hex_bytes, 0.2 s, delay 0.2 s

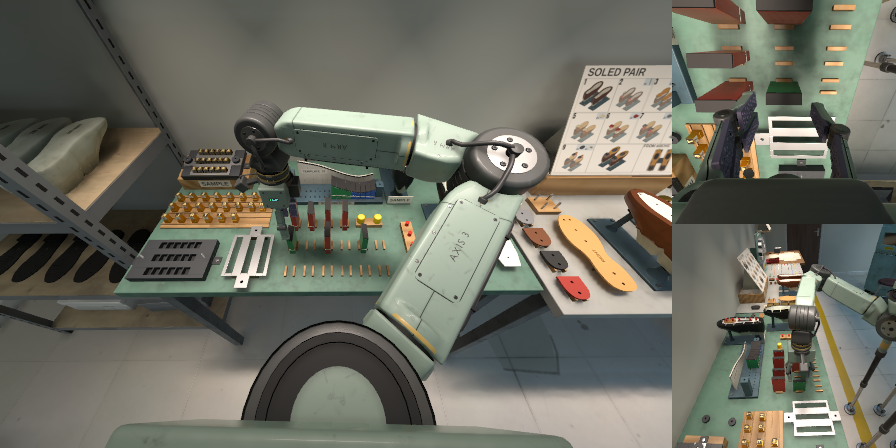R -124 433 365, 0 100 0, 1 0 -100, 63. Base. Head 1 50. Camera 543, 0 77 64, 100 0 0

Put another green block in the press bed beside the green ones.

8008008008008008007A4800800800800800
